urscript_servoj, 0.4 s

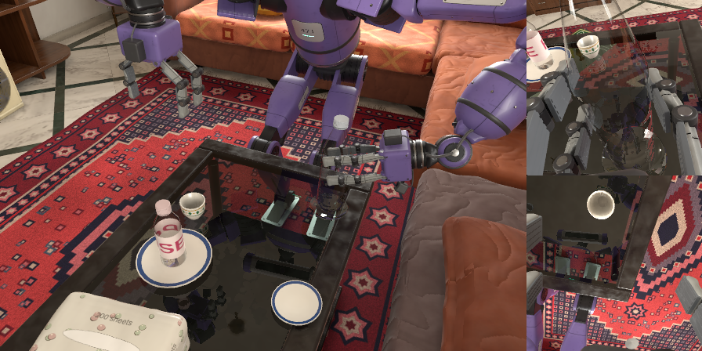R joints 125 74 -67 107 100 -98 63, 605 -144 317, 0 0 -100, 0 -100 0, 128. L joints 70 107 -80 118 21 47 32, 456 200 168, 19 -95 -26, -98 -20 0, 62. Torso joints 187. Camera 1201 348 723, -71 -31 -63, -40 92 0
servoj([2.1869, 1.2990, -1.1633, 1.8682, 1.7494, -1.7102, 1.0927]) # right
rq_move(0) # right
servoj([1.2193, 1.8616, -1.3901, 2.0533, 0.3660, 0.8268, 0.5501]) # left
rq_move(132) # left
set_torso([0.187])

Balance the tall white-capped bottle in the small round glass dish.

servoj([1.2177, 1.8553, -1.3908, 2.0498, 0.3638, 0.8236, 0.5481]) # left
rq_move(136) # left
